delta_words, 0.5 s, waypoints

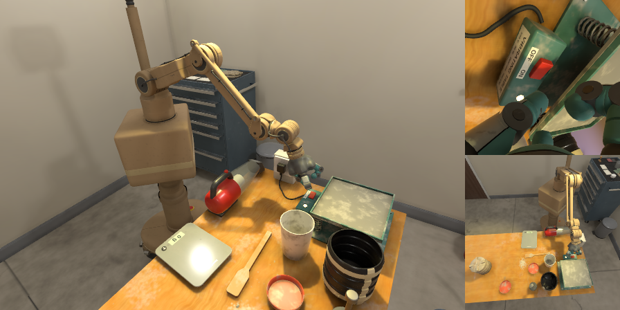R 245 608 764, 35 90 -26, 72 -44 -53, 29, tips 0 -5 116, 30 17 96, -30 17 96. Camera 721, -4 52 86, 100 7 0

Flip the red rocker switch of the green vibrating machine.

R left 45 up 85 away 30 tipaway 0 close 1t500502499i500500501m500500501
